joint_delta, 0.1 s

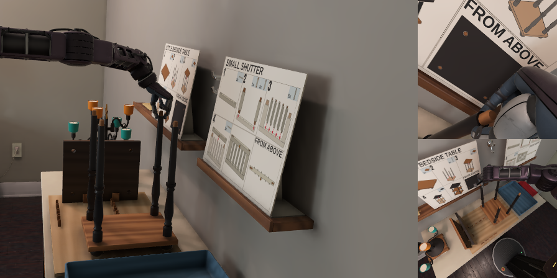R joints 91 5 -102 54 63 -64 68, 675 3 415, 0 -1 -100, 99 -16 0, 6, tips 11 25 104, 13 51 105, 6 37 56, -8 33 50, -17 33 45. Torso joints 901. Base. Camera 271 -1473 707, 36 91 -23, 93 -35 9

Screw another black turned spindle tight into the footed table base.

R487396502343487384644494t504513496i502488496m500500499r500500498l500501499 B500500500
